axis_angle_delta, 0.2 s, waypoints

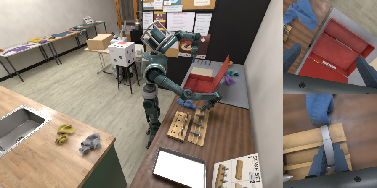R 514 -193 29, -40 14 -91, 33 94 0, 16. L 402 107 428, 0 0 -100, 0 100 0, 110. Base. Camera 121 -1238 1005, -16 78 -61, 99 14 -7

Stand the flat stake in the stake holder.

right position: 0.0 0.0 0.3; rotation: -0.11 -0.99 0.00 0.5; gripper: 0.0
left position: 0.0 0.0 0.0
